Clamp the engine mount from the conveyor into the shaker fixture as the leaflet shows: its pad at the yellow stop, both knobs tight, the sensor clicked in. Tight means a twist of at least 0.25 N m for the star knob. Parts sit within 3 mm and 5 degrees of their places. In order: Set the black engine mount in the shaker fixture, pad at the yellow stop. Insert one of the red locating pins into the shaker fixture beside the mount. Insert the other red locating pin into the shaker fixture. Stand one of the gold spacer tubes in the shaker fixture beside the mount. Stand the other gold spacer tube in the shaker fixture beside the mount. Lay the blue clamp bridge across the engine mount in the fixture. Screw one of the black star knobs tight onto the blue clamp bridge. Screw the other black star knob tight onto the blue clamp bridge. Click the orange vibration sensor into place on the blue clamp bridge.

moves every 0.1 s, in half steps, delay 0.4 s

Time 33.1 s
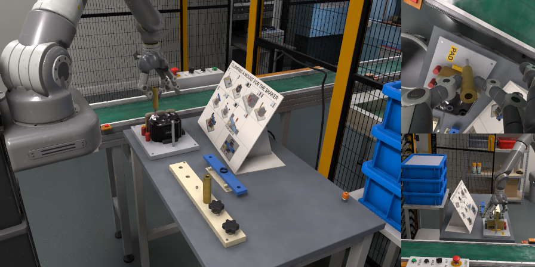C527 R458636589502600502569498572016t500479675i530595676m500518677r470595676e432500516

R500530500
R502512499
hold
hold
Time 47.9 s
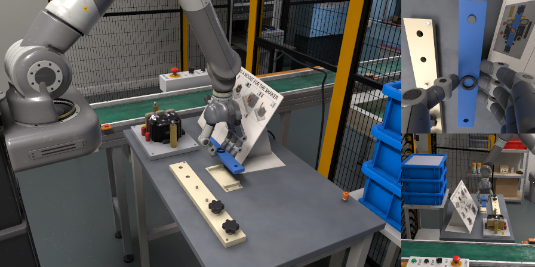C527 R518645505501600501591499542030t500473675i530526678m500527678r470527678e471495482

R426496594
R426500594
R426500594
R426502594e459512547
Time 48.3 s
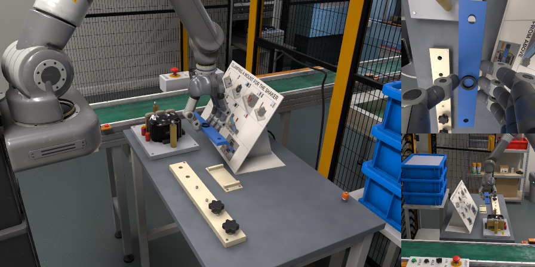C527 R505632521501600500591499542030t500473675i530526678m500527678r470527678e455485485

R426500594e457516548
R427500593501500502500
R431502588
R444506570
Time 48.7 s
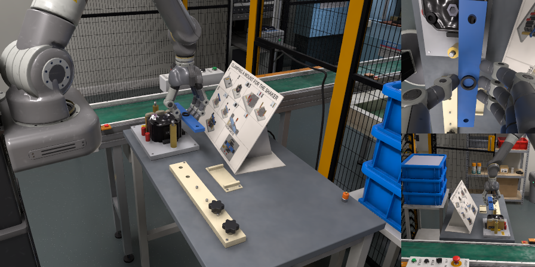C527 R488632542500600500591500542030t500473675i530526678m500527678r470527678e446486494

R463510549
R483506523
R495500507
hold
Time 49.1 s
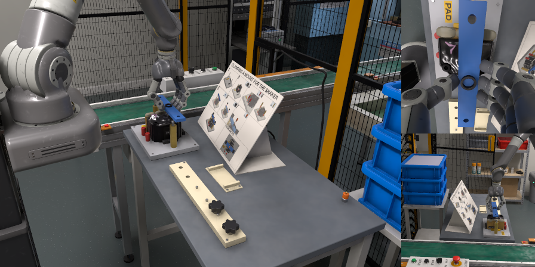C527 R472633562500600500591500541030t500473675i530526678m500527678r470527678e437490504

R502498499
hold
hold
R499504498
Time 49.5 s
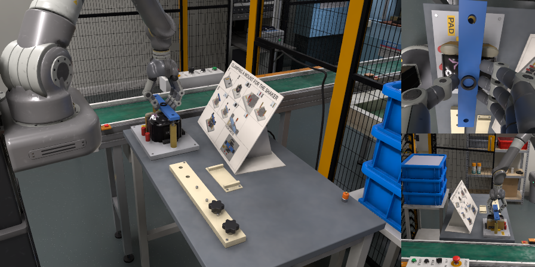C527 R469634567500600500591500542030t500473675i530526678m500527678r470527678e435493508

R496510498500500497500
R497512497
R499510498
R502512499
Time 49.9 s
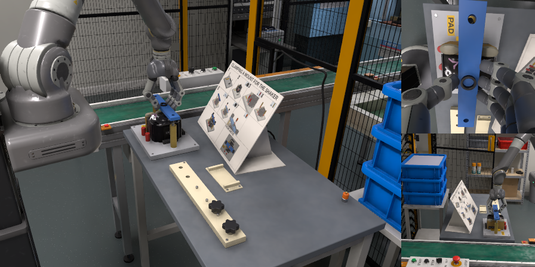C527 R469634567500600500591500542030t500473675i530526678m500527678r470527678e435493508

R500512500
R500514500
R500516500
hold
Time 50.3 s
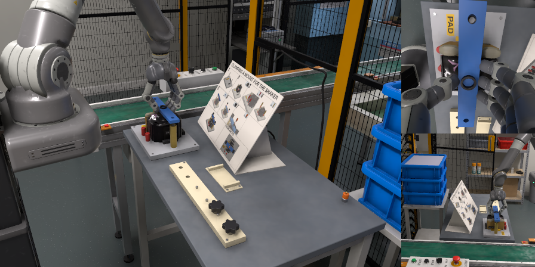C527 R468637566501600500591499542030t500473675i530526678m500527678r470527678e435494509

hold
hold
R499502498t500514496i500495499m500491498r500494499
Rt500499504i500515504m500508504r500512503
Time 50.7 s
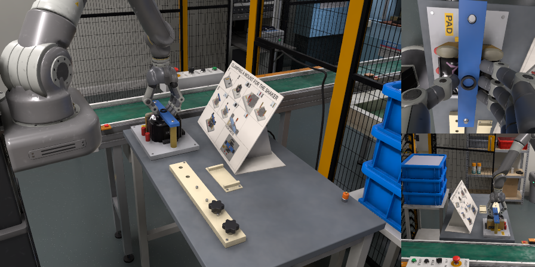C527 R468641566501600500591499541030t500473675i530526678m500526678r470527678e435496511

Rt500467509i500553504m500532506r500562500
Rt500446504i500585488m500552502r500579490
Rt500443497i500579484m500550497r500576476
Rt500460492m500533494
Ri500516490m500516495r500521485
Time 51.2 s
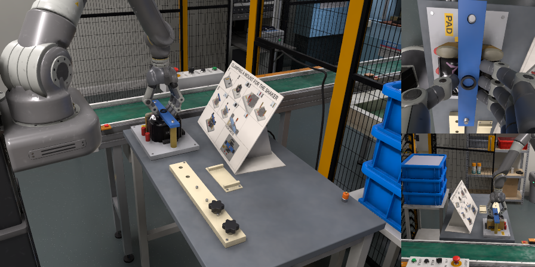C527 R468641566501600501591499541032t500472676i530527678m500528679r470529679e435496511

Rt500492497i500514489
Rt500496498
R503482495t500506499m500492500
R507450483t500510499m500488500
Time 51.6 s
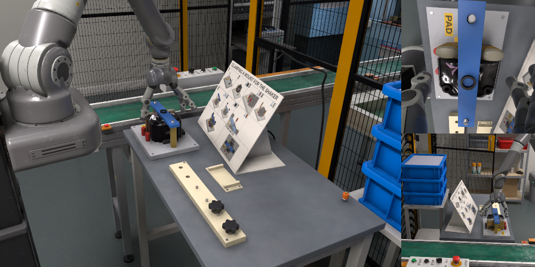C527 R468641566501600501591499542144t500416679i530611668m500584680r470617663e436496511

R514442453t500510500m500489500
R527466410t500509499m500489499
R536490383t500508500m500489500
R539496378498500501500t500507500m500489500
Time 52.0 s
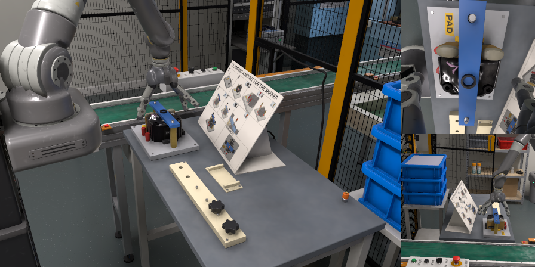C527 R469640566501600500591499542152t500411677i530624658m500588678r470624657e435495510

R541498377t500506500m500488500
R541502377498498501500t500507500m500488500
R543506377t500508499m500488500
R546510380498500501500t500508499m500488500
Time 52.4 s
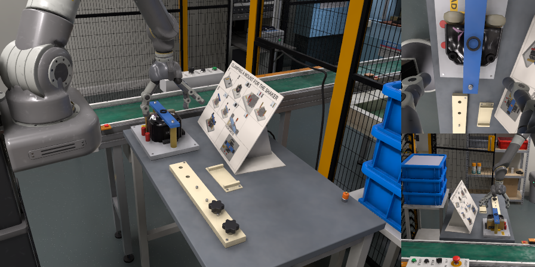C527 R474632548501600501591498542125t500423676i530624657m500571678r470625657e437485498

R547514381t500508499m500488500
R547516381t500509500m500488500
R549520383t500510500m500489500
R552522383t500510500m500495500
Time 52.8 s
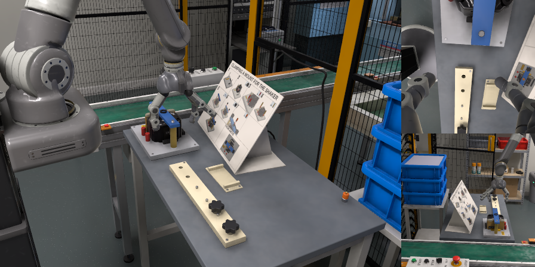C527 R484632521501600501590499543102t500431676i530624657m500557678r470625657e443480485

R552522383497498500500t500510500m500496500
R552522383t500511500
R553526384t500512500
R551530386500500500500t500502500m500496499
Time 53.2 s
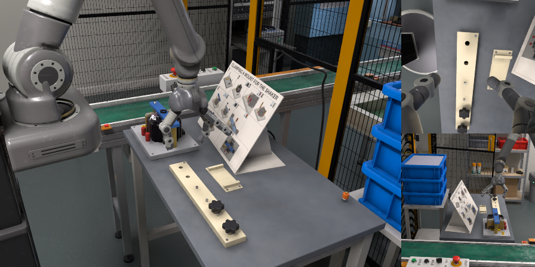C527 R495636494500600501590500543078t500441676i530624657m500542678r470625657e453479474

R542538405t500508499i500496504m500484497r500498502
R528548435t500505500i500501500m500500501r500500499
R515542466t500510499i500497502m500492499r500499501
R506520489t500502500i500501499m500508501r500502498
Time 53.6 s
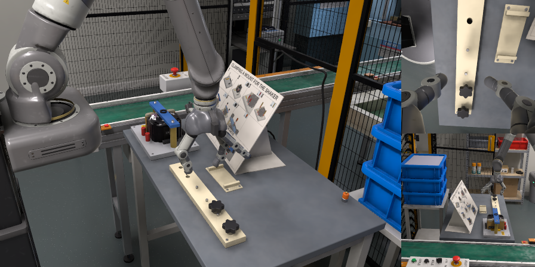C527 R507641468500600500590500544063t500453676i530624657m500539678r470625657e465483462

Ri500503497r500504496
Ri500503497r500503497
Ri500505496r500503497
Rr500504496
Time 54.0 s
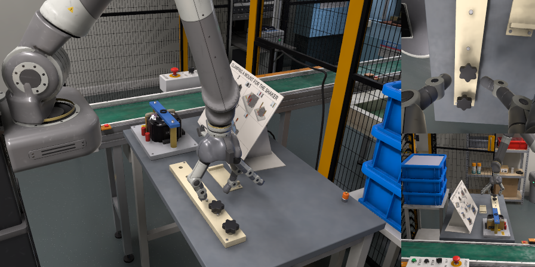C527 R514651453499600500590501544049t500460676i530622659m500532678r470622660e476490452

R500504500t500503500i500504496m500496500r500503497
R499524498t500511500m500488500
R499544498t500511500
R502544499t500511500m500490500r500503497
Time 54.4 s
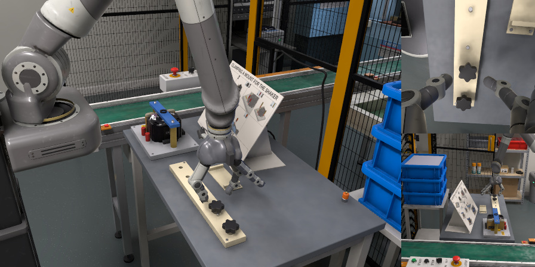C527 R514651452500600500590500544054t500460675i530621661m500538678r470622659e477490453

R502532499t500505499i500503497m500492498r500502498
R500516500t500505498i500501499m500491497r500499500
Rt500506498i500500499m500489496r500499501
Rt500507498i500499500m500489497
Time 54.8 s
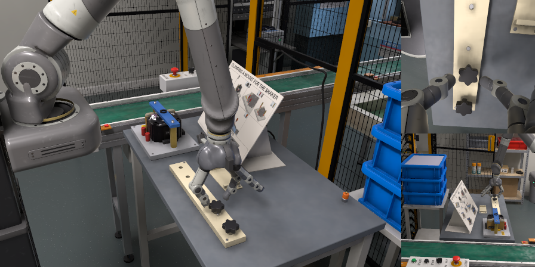C527 R514656452499600500590501544038t500468676i530620661m500529678r470621660e481494452

Rt500508498m500488497r500501499
Rt500509498i500502498m500487497r500499500
hold
Rt500511498i500504497m500485496r500496503
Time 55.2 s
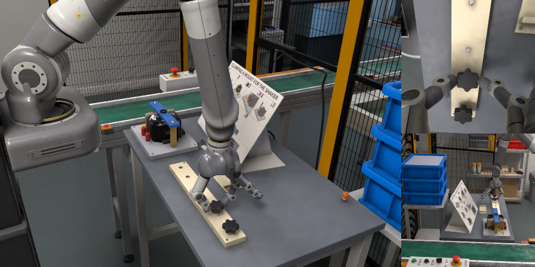C527 R514660452500600500590500544034t500469675i530618663m500526677r470617663e484497452

R498498501t500511497i500504497m500484495r500493505
R498470504t500512497i500503498m500483495r500492505
R493440514500496500500t500513496m500481494
R477430550500486500500i500501499m500480493r500496502
